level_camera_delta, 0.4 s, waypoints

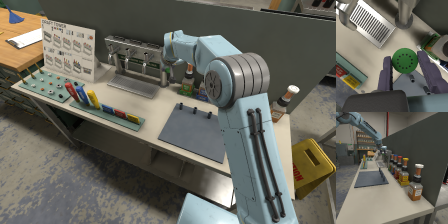R -17 449 644, -23 85 47, 90 0 44, 39. Base. Camera 1472, 0 77 64, 100 0 0

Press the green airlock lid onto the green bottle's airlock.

R578457533500501500486 B500500500
